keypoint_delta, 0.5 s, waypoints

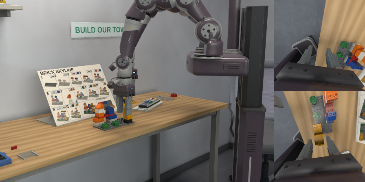R -47 322 1608, 0 100 0, -68 0 73, 47. L -58 368 1419, -1 100 -1, -68 0 73, 47. Base. Camera 1261, 0 19 98, 100 1 0

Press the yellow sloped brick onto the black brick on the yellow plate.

R496467584500501500501501500 L500500501500500499500500499 B500500500
